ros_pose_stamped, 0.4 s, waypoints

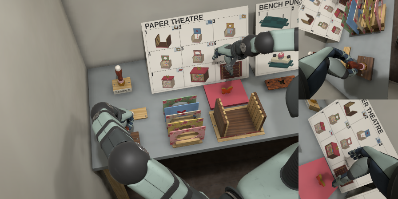R 530 -182 954, 0 0 -100, 100 0 0, 81, tips 13 -10 103, 18 89 104, 3 90 105, -11 90 102. L 517 255 900, -10 14 -98, -52 84 17, 21, tips 13 -21 105, 20 -54 106, 5 -55 106, -9 -36 47. Base. Camera -28 397 1856, 52 -24 -82, -51 -86 -8
right_pose: {position: {x: 0.5298, y: -0.1819, z: 0.9543}, orientation: {x: -0.707, y: -0.707, z: 0.001, w: 0.001}}
right_gripper: {position: 0.0806}
right_thumb: {thumb_x: 0.0125, thumb_y: -0.0103, thumb_z: 0.1033}
right_index: {index_x: 0.0178, index_y: 0.0890, index_z: 0.1043}
right_middle: {middle_x: 0.0033, middle_y: 0.0896, middle_z: 0.1053}
right_ring: {ring_x: -0.0106, ring_y: 0.0899, ring_z: 0.1022}
left_pose: {position: {x: 0.5174, y: 0.2554, z: 0.9004}, orientation: {x: 0.271, y: -0.959, z: -0.083, w: 0.027}}
left_gripper: {position: 0.0207}
left_thumb: {thumb_x: 0.0134, thumb_y: -0.0209, thumb_z: 0.1046}
left_index: {index_x: 0.0196, index_y: -0.0539, index_z: 0.1055}
left_middle: {middle_x: 0.0048, middle_y: -0.0545, middle_z: 0.1056}
left_ring: {ring_x: -0.0085, ring_y: -0.0355, ring_z: 0.0470}
base: {forward: 0.0000, left: 0.0000, turn_left: 0.000}

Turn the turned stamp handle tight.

right_pose: {position: {x: 0.5295, y: -0.1819, z: 0.9544}, orientation: {x: -0.707, y: -0.707, z: 0.001, w: 0.000}}
left_pose: {position: {x: 0.5151, y: 0.2552, z: 0.9002}, orientation: {x: -0.192, y: -0.978, z: -0.082, w: -0.012}}
left_gripper: {position: 0.0060}
left_thumb: {thumb_x: 0.0133, thumb_y: -0.0377, thumb_z: 0.1000}
left_index: {index_x: 0.0190, index_y: -0.0461, index_z: 0.1035}
left_middle: {middle_x: 0.0050, middle_y: -0.0470, middle_z: 0.1027}
left_ring: {ring_x: -0.0085, ring_y: -0.0365, ring_z: 0.0470}
base: {forward: 0.0000, left: 0.0001, turn_left: 0.000}
